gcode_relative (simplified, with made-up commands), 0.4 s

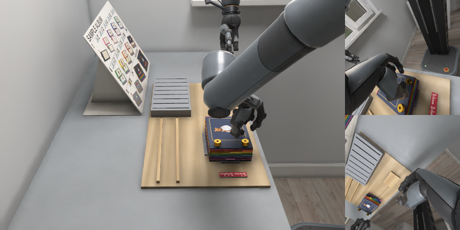R 489 -330 150, -9 96 -26, 2 -26 -97, 15, tips 17 31 124, 25 63 125, 6 62 125, -13 40 66. L 454 94 91, 0 1 -100, 61 79 1, 12, tips 17 -26 108, 26 -66 109, 6 -44 75, -13 -40 66. Base. Camera 551 816 582, 10 -84 -53, -99 -11 -1

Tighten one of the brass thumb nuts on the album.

T1 G91 G1 X0.0 Y0.0 Z0.0 A0.0 B0.0 C0.0 S15.7
T2 G91 G1 X-0.1 Y0.6 Z7.0 A0.0 B0.0 C0.0 S12.3
T2 M100 (thumb) 1.1 0.1 0.0
